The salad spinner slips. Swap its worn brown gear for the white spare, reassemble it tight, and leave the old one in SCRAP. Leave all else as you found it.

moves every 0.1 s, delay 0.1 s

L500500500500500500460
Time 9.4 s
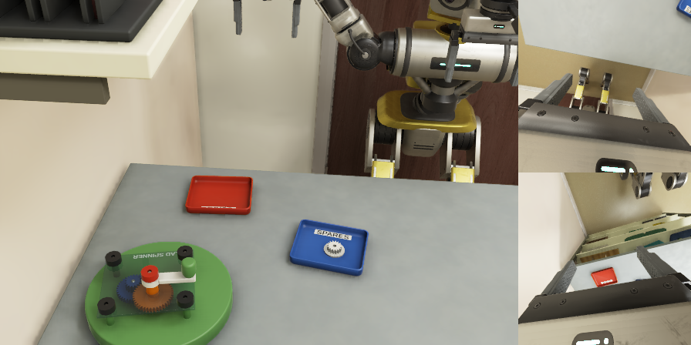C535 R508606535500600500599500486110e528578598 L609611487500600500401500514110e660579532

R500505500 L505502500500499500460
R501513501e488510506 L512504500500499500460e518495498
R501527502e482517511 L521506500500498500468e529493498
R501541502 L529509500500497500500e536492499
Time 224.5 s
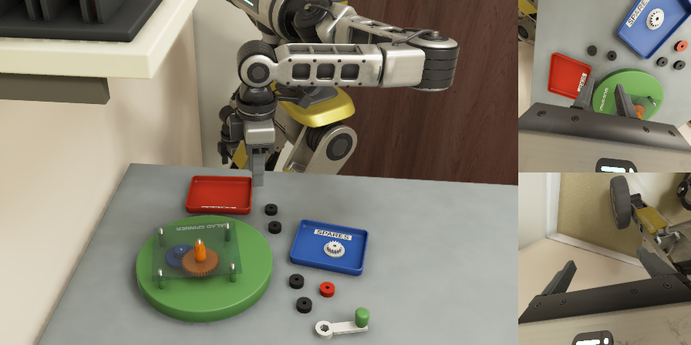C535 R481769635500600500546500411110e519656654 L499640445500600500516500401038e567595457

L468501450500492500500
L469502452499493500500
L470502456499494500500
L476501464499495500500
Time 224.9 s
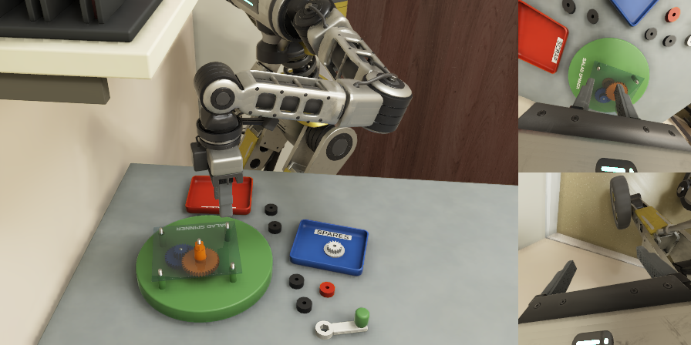C535 R481769635500600500546500411110e519656654 L486641424500600501526501404038e546607451

L484501475499496500500
L491500485
hold
L499501498
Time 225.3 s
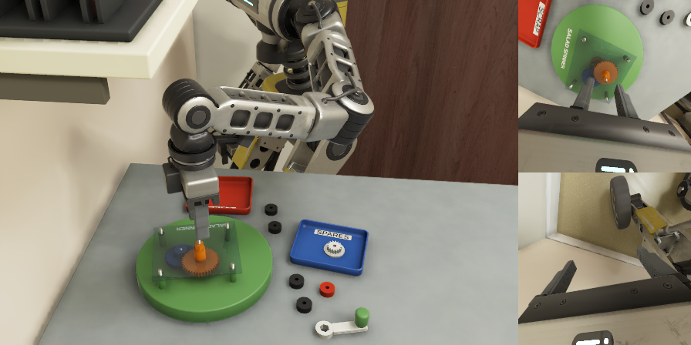C535 R481769635500600500546500411110e520656654 L480641414500600501531501405038e538608450

hold
hold
L500506500499499500496
L500514500
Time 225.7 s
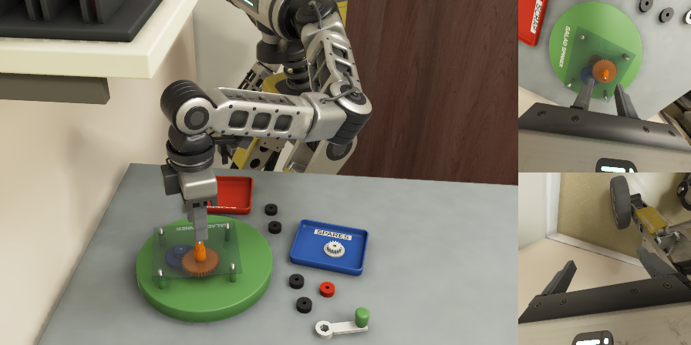C535 R481769635500600500546500411110e519656654 L480642414500600500531500405034e538608450

L500524500500499500500
L501530500500498500500
L501526500
L500517500500499500500
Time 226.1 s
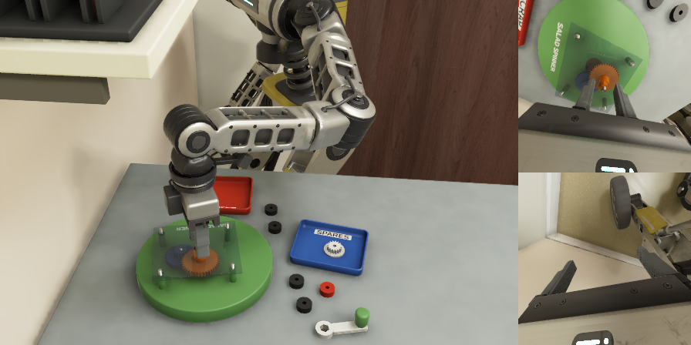C535 R481769635500600500546500411110e519656654 L480653414500600500533500406034e540611451

L500508500
hold
hold
L500500500
L500500500500500500466
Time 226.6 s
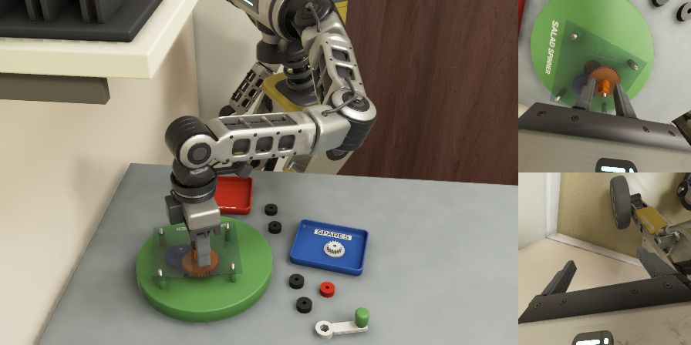C535 R481769635500600500546500411110e519656654 L480655414500600500534500406034e541612451

hold
hold
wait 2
L500496500
L500492500
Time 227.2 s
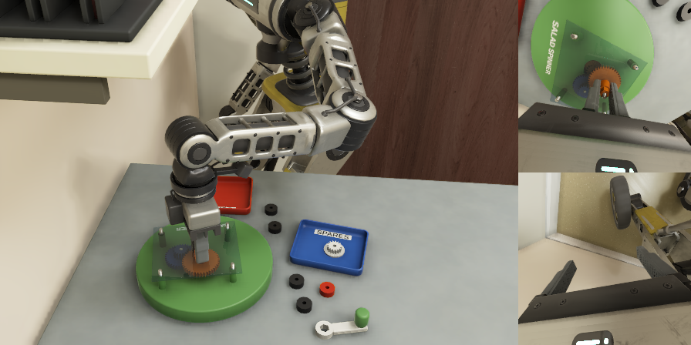C535 R481769635500600500546500411110e519656654 L480655414500600500534500406016e541612451

L500485500
L500479500
L500471500
L501467500
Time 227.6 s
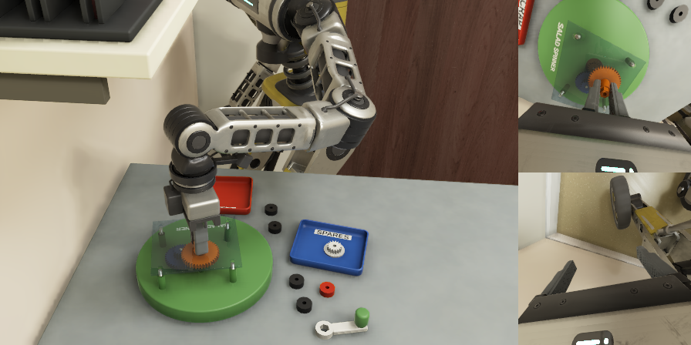C535 R481769635500600500546500411110e520656654 L480647414500600500534500406016e539609451

L510470498
L521478496
L531488494
L535496493
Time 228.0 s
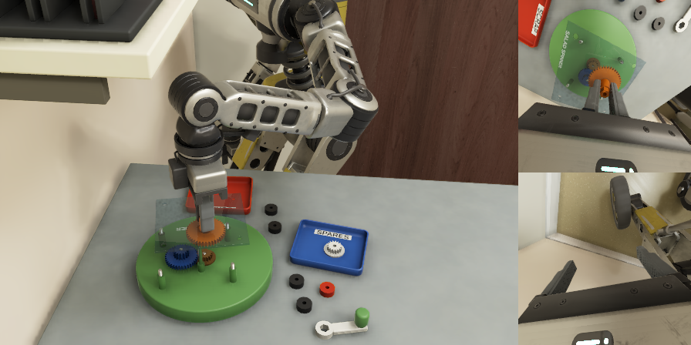C535 R481769635500600500546500411110e520656654 L488636413500600500534500406016e544605451

L537499492
L537500492
L538500492
L538500492
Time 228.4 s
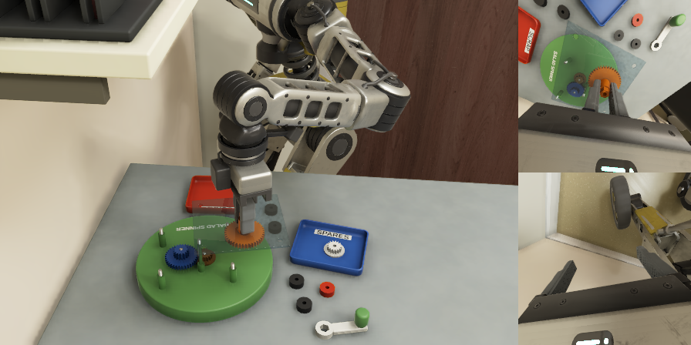C535 R481769635500600500546500411110e520656654 L502636410500600500534500406016e558601453

L537499492
L537499493
L538500493
L538500492
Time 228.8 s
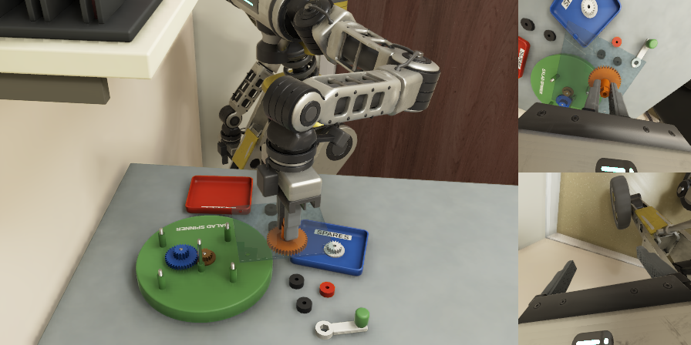C535 R481769635500600500546500411110e519656654 L521636406500600500534500406016e570593458

L537499492e518491511
L537499492e515492510
L537499492
L538499493
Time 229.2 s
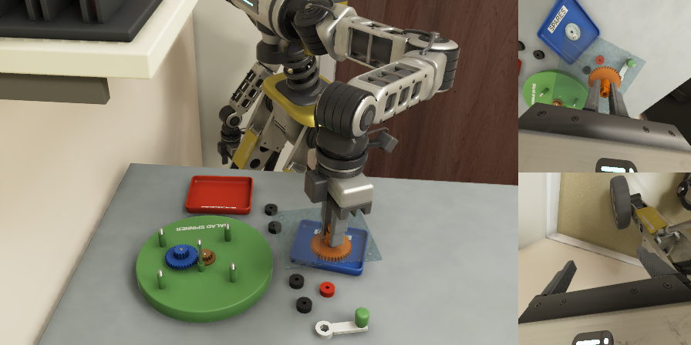C535 R481769635500600500546500411110e520656654 L536636403500600500534500406016e577588463

L538500493
L538500492
L537499492
L537500492
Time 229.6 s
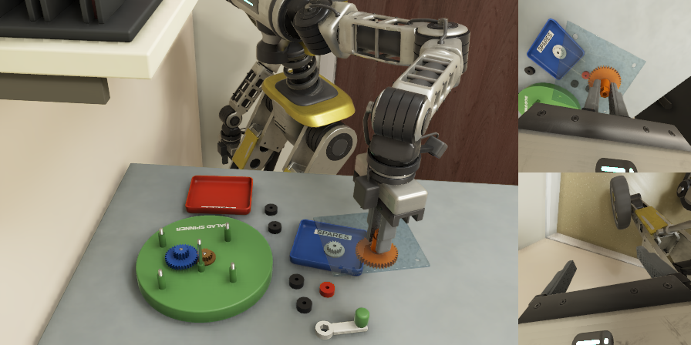C535 R481769635500600500546500411110e520656654 L554636399500600500534500406016e581585466

L537502493
L535505493
L530515494
L523525495
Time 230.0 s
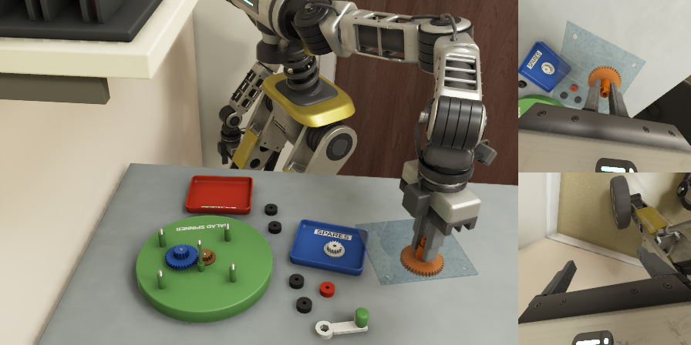C535 R481769635500600500546500411110e520656654 L570639396500600500534500406016e582585467

L513532497
L505536499
L501536500
L500533500
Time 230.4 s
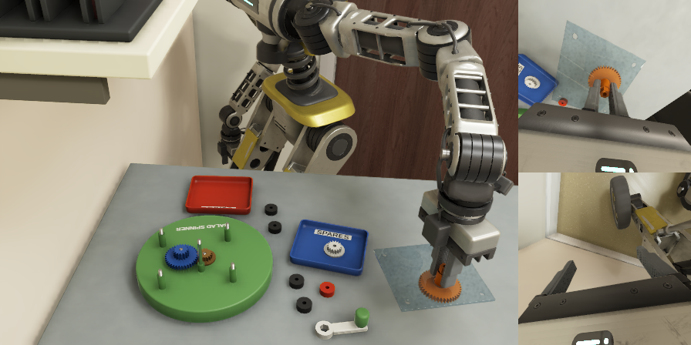C535 R481769635500600500546500411110e520656654 L573654395500600500534500406016e581588466

L500527500
L499522501
L499515501
L500509500
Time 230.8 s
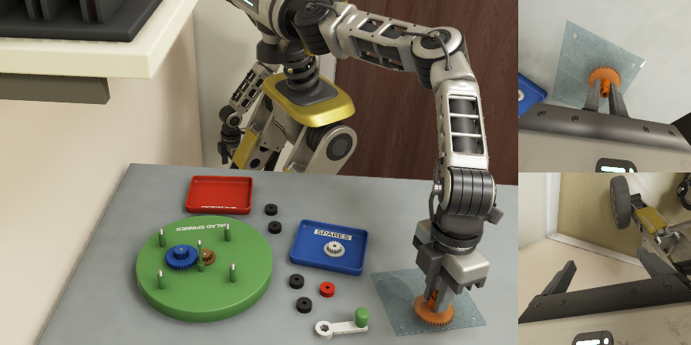C535 R481769635500600500546500411110e520656654 L573664395500600500534500406016e580590465

L501504500
hold
hold
L499500500500500500520
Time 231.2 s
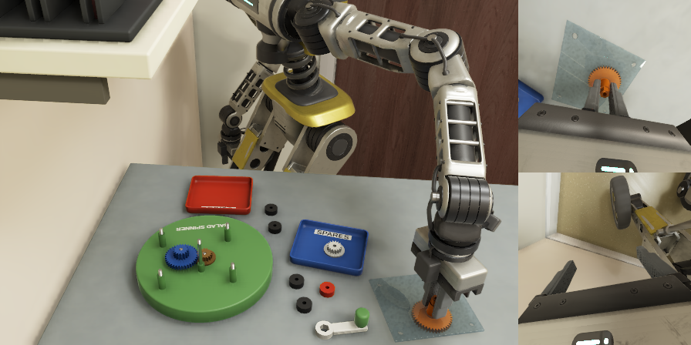C535 R481769635500600500546500411110e520656654 L573666395500600500534500406016e579590464

hold
L500500500
hold
L500497500
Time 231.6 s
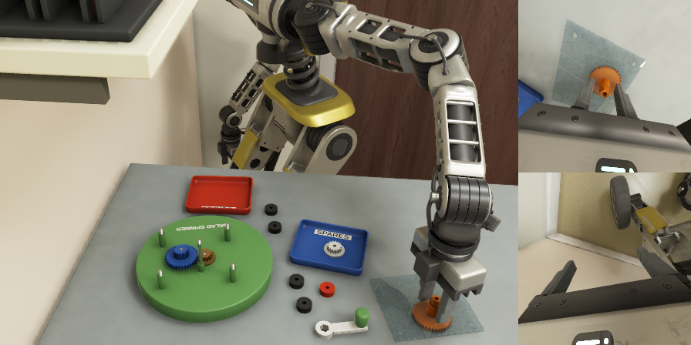C535 R481769635500600500546500411110e520656654 L573666395500600500534500406036e579590464

L500490500e503500502
L500478500e506499505
L500464500500501500500
L494457502500503500500
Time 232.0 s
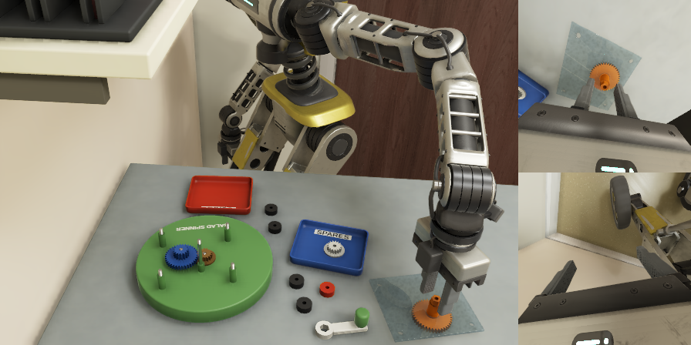C535 R481769635500600500546500411110e520656654 L573654395500600500533500405036e581589466

L483457504500504500500
L469468507501505500500
L456484511501505500500
L447496513500505500500
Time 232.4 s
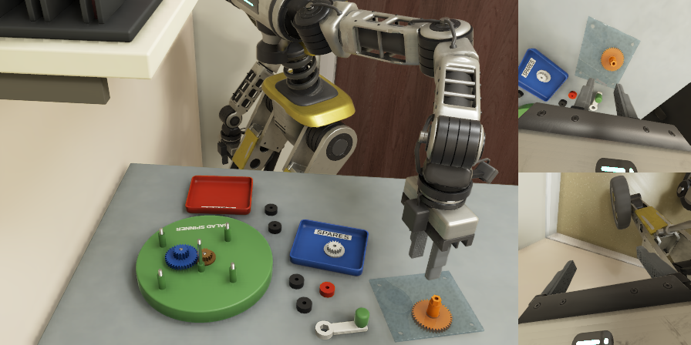C535 R481769635500600500546500411110e520656654 L560642398500600500527500404036e582586467

L446500514500505500500
L445501513500504500500
L446501513500504500500
L446501513501505501500
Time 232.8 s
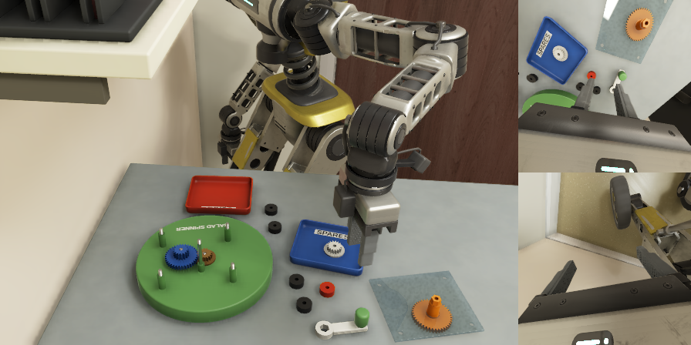C535 R481769635500600500546500411110e520656654 L533642405501600500519500402036e577588463

L446500513501505501500
L446500513500504500500
L446500513500504500500
L446500513500505500500
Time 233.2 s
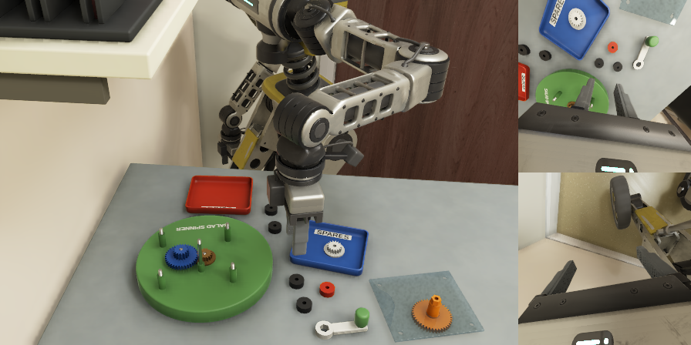C535 R481769635500600500546500411110e520656654 L513642410500600500513500401036e567596457

L445501513500505500500
L445500513500504500500
L446500514500504500500e458514491
L449500513500504501500
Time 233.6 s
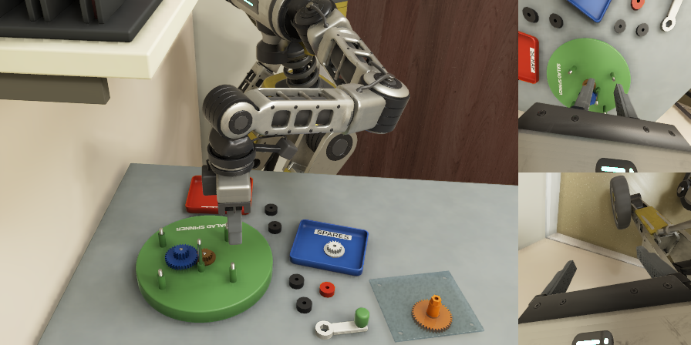C535 R481769635500600500546500411110e520656654 L486642417501600500505500400036e548605451

L453500511500504501500
L463502509500503500500
L476504506500502500500
L488504503500502500500
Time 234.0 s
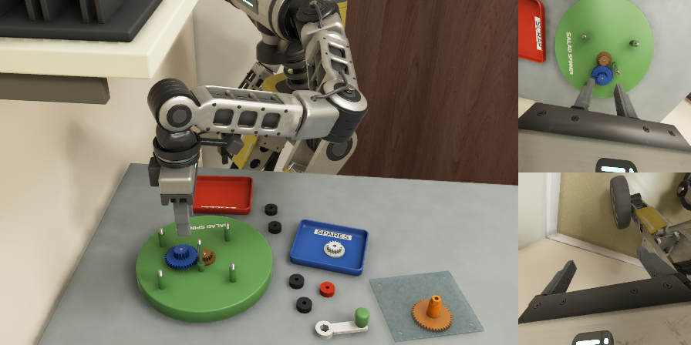C535 R481769635500600500546500411110e520656654 L472643420501600500502500400036e534608450

hold
L499501500
hold
hold
L500507500
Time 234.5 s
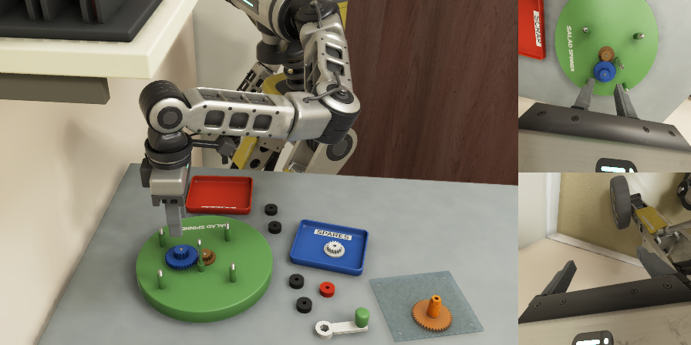C535 R481769635500600500546500411110e520656654 L471644420500600500500500400036e533608450

L501516500
L501527500
L500534500500499500500
L500529500
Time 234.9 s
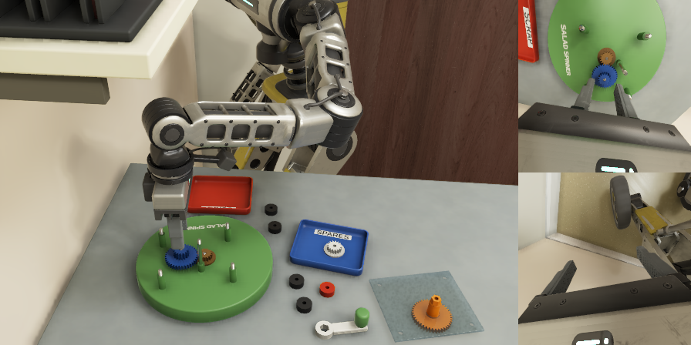C535 R481769635500600500546500411110e520656654 L471655420501600500501500400036e535611451

L501520500
L501510500
hold
hold
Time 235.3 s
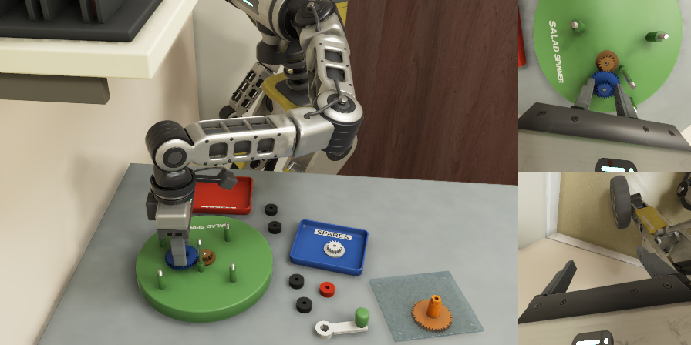C535 R481769635500600500546500411110e520656654 L471660420500600500501500400036e535613451

L500499500499500501464
hold
L500500500500500500500
hold
L500499500
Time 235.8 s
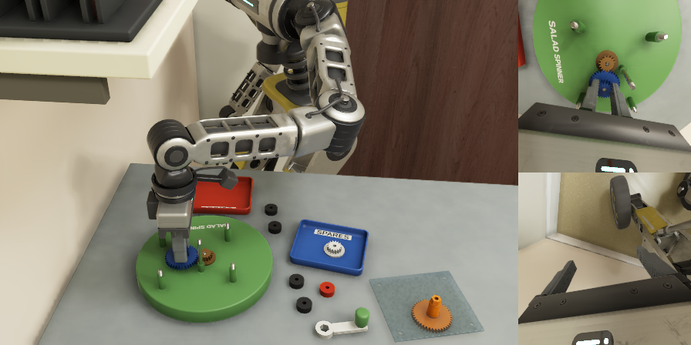C535 R481769635500600500546500411110e520656654 L471660420500600500501500400021e536612451

L500493500
L500485500
L500473500
L500462499
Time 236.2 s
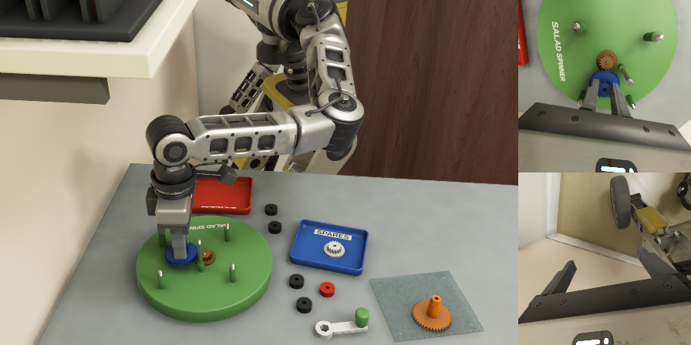C535 R481769635500600500546500411110e520656654 L471655420500600500501500400021e535611451

L505457496
L513460490
L527475479
L538492470
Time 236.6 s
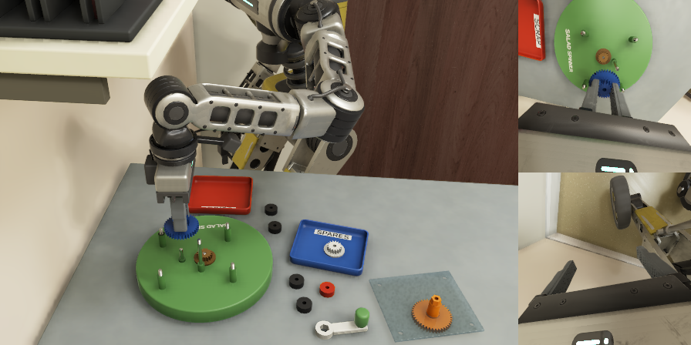C535 R481769635500600500546500411110e520656654 L475638417500600500501500400021e536605450

L542500466
L542501466
L542501466
L541504467
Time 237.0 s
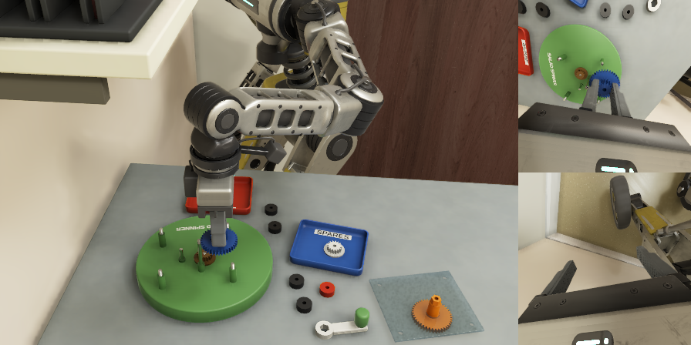C535 R481769635500600500546500411110e520656654 L494638402500600500501500400021e544603450

L535518472
L527533478
L515545488
L505549496
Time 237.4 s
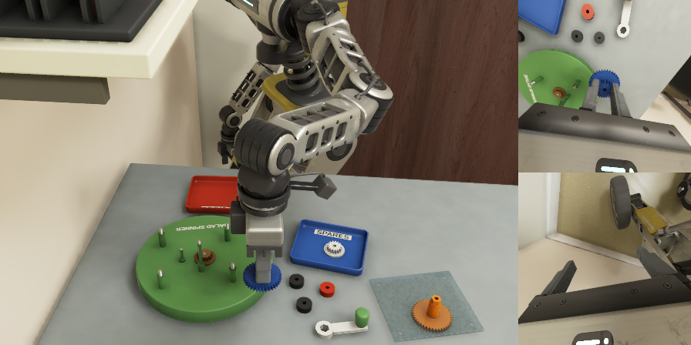C535 R481769635500600500546500411110e520656654 L508651391500600500501500400021e547605451

L500545500
L500536500
L500524500
L499514501
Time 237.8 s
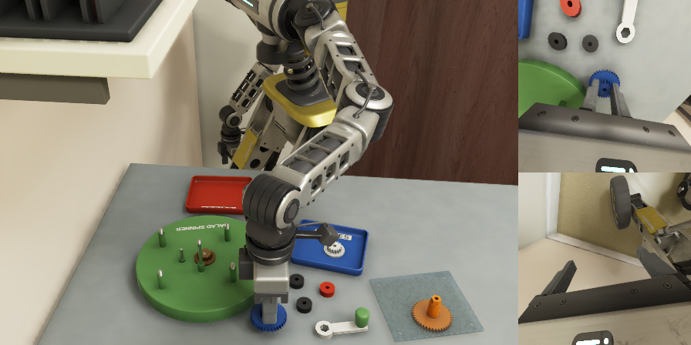C535 R481769635500600500546500411110e520656654 L508667391500600500501500400021e547609451

L499506501
L500502500
hold
hold
L500501500
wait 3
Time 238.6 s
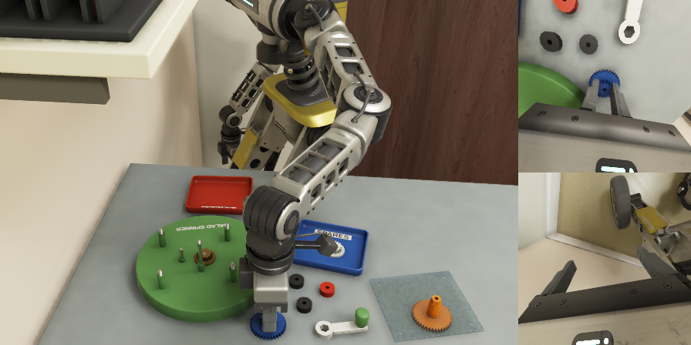C535 R481769635500600500546500411110e520656654 L508668391500600500501500400021e547609451

L500500500
hold
hold
hold
L500500500500500500512
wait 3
L500499500
L500494500
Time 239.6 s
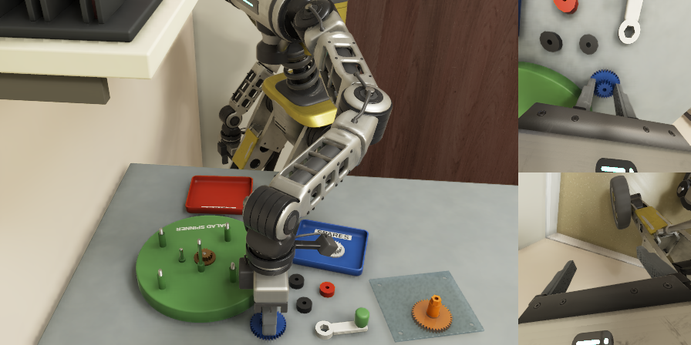C535 R481769635500600500546500411110e520656654 L508668391500600500501500400033e547609451

L500485499500498500500
L500471500500491500500
L498460502500483500500
L494454506500475500500
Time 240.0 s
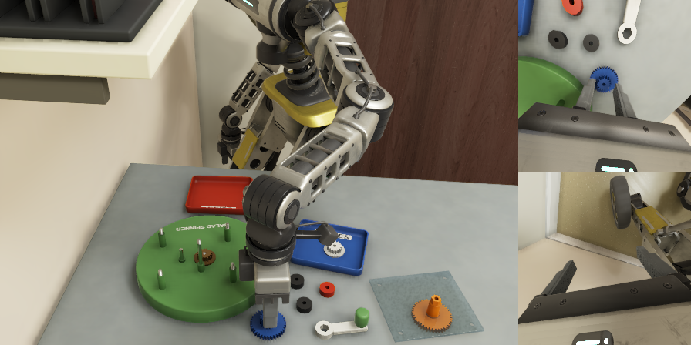C535 R481769635500600500546500411110e520656654 L508656391500600500515500401033e548606451

L488456514500469500500
L477470526500468500500
L468486536501469500500
L464497541501470500500
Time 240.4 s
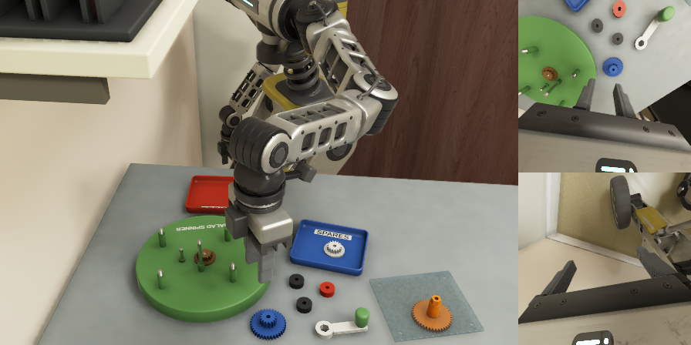C535 R481769635500600500546500411110e520656654 L500643399500600499553499415033e548604451

L464500541501471500500
L466501538501474500500
L471501532500478500500
L480503523500484500500
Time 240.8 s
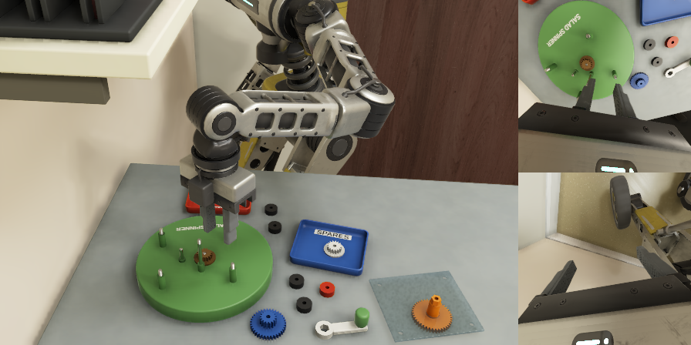C535 R481769635500600500546500411110e520656654 L484643418500600499584499446033e545606451

L489504513501489500500
L495503505
hold
L500500500
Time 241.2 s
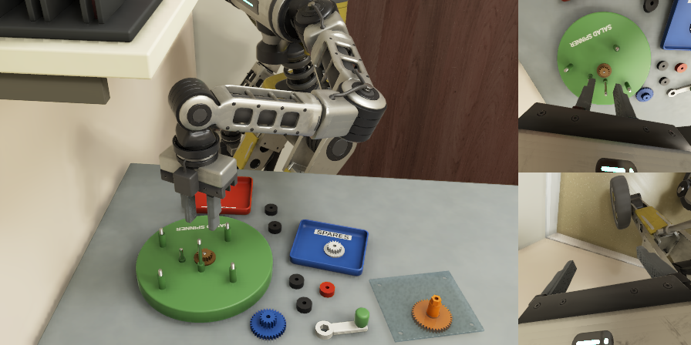C535 R481769635500600500546500411110e520656654 L481644421500600500589500455033e544607451

hold
L500501500
L500505500500499500500
L500512500
L500521500
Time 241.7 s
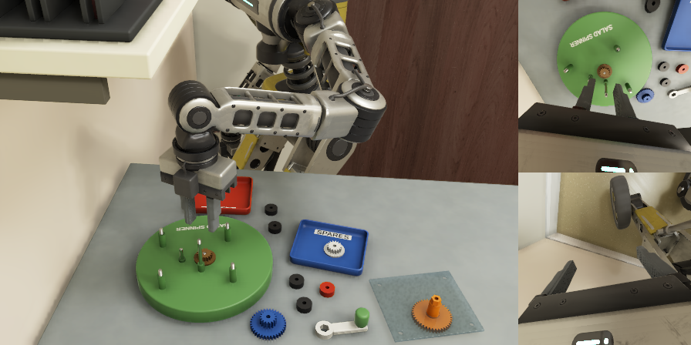C535 R481769635500600500546500411110e520656654 L481647421500600500590500456033e544608451

L500528500
L500531500500499500500
L501529501
L501522501
